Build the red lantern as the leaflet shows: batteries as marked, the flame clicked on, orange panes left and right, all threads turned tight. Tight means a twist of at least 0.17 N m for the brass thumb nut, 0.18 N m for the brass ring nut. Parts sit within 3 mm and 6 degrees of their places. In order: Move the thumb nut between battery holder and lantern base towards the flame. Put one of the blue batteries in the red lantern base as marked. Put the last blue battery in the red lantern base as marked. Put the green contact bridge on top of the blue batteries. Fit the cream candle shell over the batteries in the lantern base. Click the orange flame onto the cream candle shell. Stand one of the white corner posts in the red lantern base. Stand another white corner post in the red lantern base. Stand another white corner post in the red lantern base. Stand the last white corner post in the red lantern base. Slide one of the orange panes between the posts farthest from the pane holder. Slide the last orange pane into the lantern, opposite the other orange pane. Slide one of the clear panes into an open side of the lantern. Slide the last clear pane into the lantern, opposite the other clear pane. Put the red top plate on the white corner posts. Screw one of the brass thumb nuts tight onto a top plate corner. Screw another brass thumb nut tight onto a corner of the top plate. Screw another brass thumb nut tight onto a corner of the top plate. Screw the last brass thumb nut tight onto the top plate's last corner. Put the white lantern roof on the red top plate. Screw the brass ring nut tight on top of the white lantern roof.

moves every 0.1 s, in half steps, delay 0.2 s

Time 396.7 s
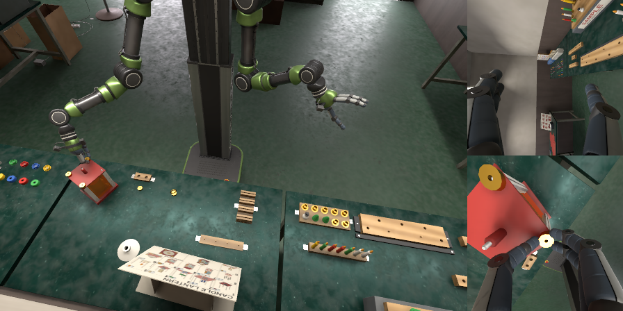C554 R327745424500600502468498595016t500483646i512515647m488516646e384674495 L623664424578514439489599509126t500575645i512426647m488426647e524682504

hold
hold
hold
hold
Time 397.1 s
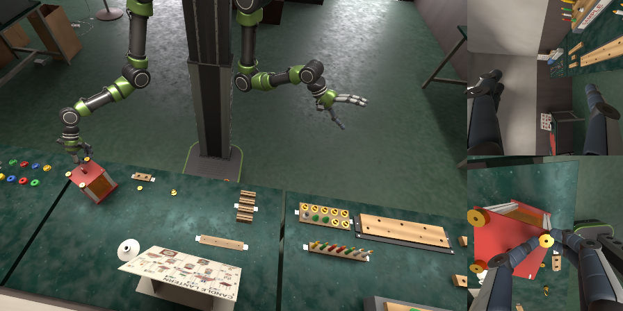C554 R326745424501600500517499599016t500483646i512516647m488516646e391677500 L623664424578514439489599509126t500575645i512426647m488426647e524682504

hold
Rt500507497i500495498m500495498
R501498504499492502500t500503499i500498499m500498499
R501496504500454500500t500499500i500501500m500501500
R503496505500410500500t500498500i500502500m500502500
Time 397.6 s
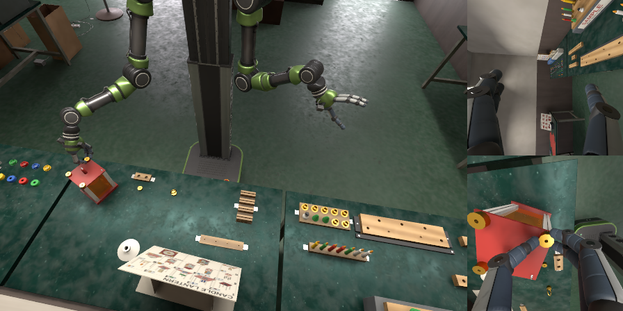C554 R326746424500600500519500598016t500483646i512516647m488517646e392677500 L623664424578514439489599509126t500575645i512426647m488426647e524682504

R501494502500376500500t500497500i500503500m500504500
R501496502500358500500t500497500i500504500m500505500
R502496501498352499500t500496499i500505500
R502496501499348498500
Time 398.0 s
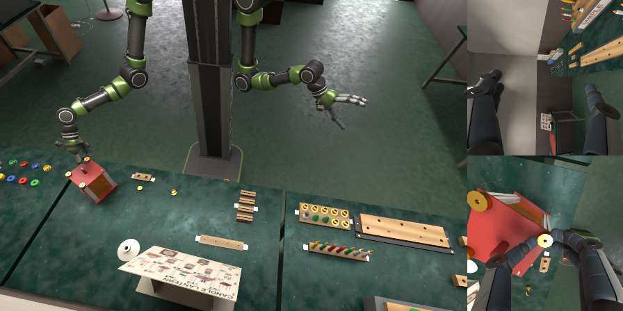C554 R326745425500600501491499600020t500480646i512517647m488518646e388676498 L623664424578514439489599509126t500575645i512426647m488426647e524682504

R502494501499348496500t500498500
R502494501501348496500
R503494503501348496500
R503494503501348498500t500501500
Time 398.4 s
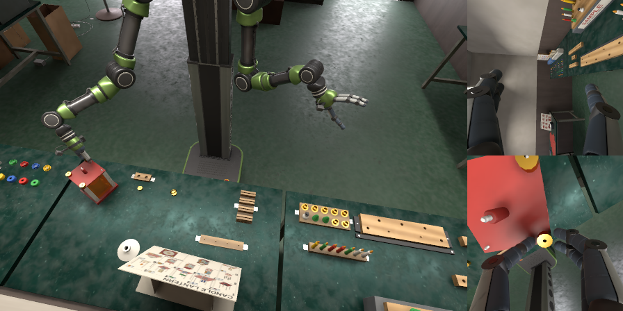C554 R326746425498600500416498554029t500476645i512522647m488522646e376669489 L623664424578514439489599509126t500575645i512426647m488426647e524682504

R503494503502348499500
R503494505502348499500
R503494505504348499500
R503494505504346499500
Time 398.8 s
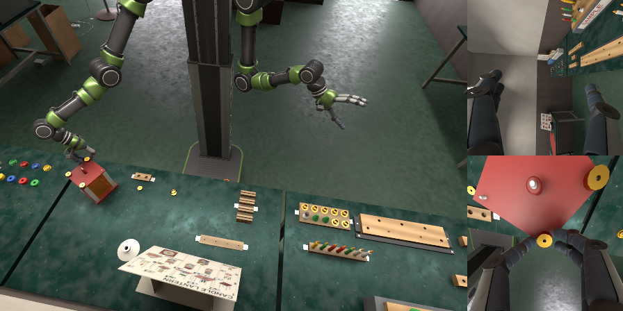C554 R326745425499600499403498475029t500476646i512522647m488522646e368658477 L623664424578514439489599509126t500575645i512426647m488426647e524682504

R501496504504346501500
R501496502502346501500
R501496504502348501500
R499496504503348503500
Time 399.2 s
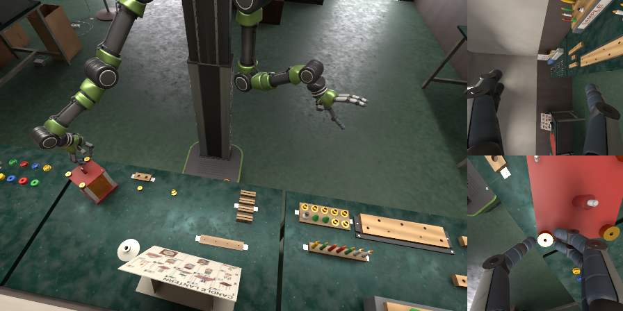C554 R326745425500600499453499412029t500476646i512522647m488522646e370655471 L623664424578514439489599509126t500575645i512426647m488426647e524682504

R499496504503348503500
R499498502501346504500
R499498502501346504500
R499498502501346504500
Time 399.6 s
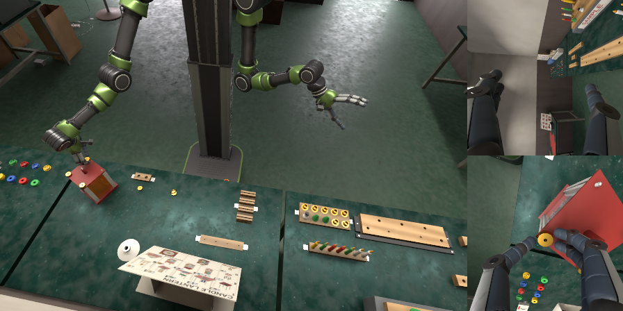C554 R326745425501600499533499405028t500476646i512522647m488522646e380664476 L623664424578514439489599509126t500575645i512426647m488426647e524682504

R499498502501348504500
R499500502499348504500
R499500502497350503500
R498498501497356503500
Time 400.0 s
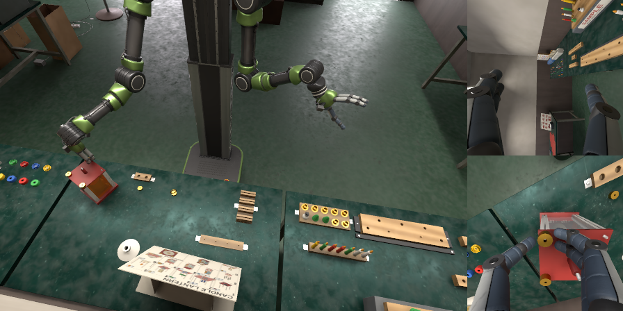C554 R326745425502600501592498461028t500476646i512522647m488522646e390673487 L623664424578514439489599509126t500575645i512426647m488426647e524682504

R496496499495394505500
R494496498495436505500
R496496499
hold
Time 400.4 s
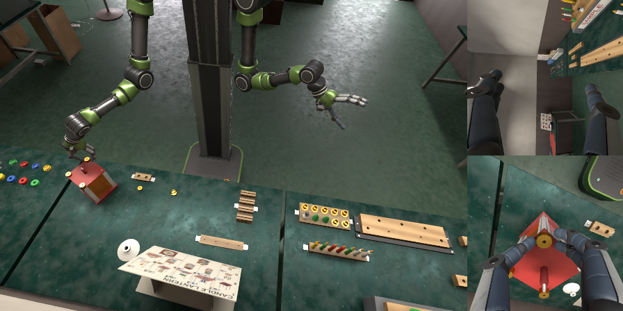C554 R327746425502600502596498529028t500476646i512522647m488522646e395678498 L623664424578514439489599509126t500575645i512426647m488426647e524682504

hold
hold
hold
hold
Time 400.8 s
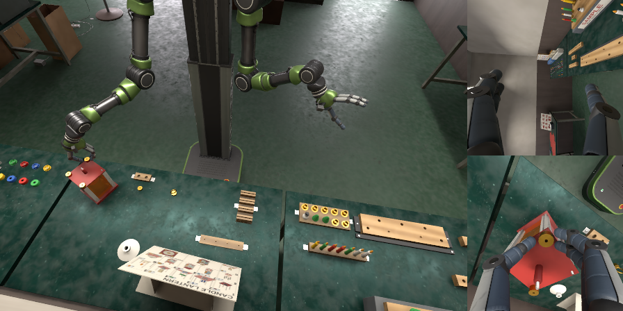C554 R326745425500600500589500547028t500476646i512522647m488522646e396678499 L623664424578514439489599509126t500575645i512426647m488426647e524682504

hold
hold
R502498501
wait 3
Rt500504500i500496500m500497500
R499500502t500505500i500495500m500495500
R499500502500502500500t500505500i500495500
R499500502500508500500t500505500i500495500m500495500
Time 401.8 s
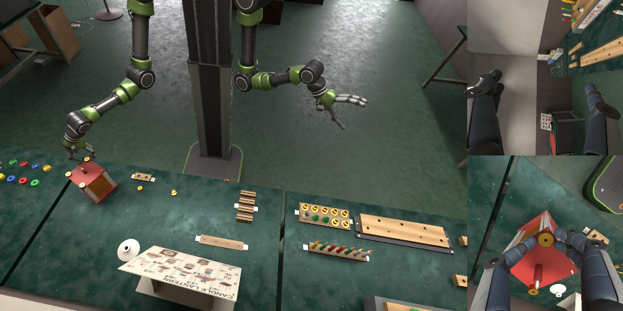C554 R326745425500600500589500547026t500478646i512521647m488521646e396678499 L623664424578514439489599509126t500575645i512426647m488426647e524682504

R499500502500540500500t500505500i500495500m500495500
R499498504500578500500t500501500i500499500m500495500
R499498504500608500500t500502499i500498499m500499499
R499498504500624500500t500506497i500496498m500497498
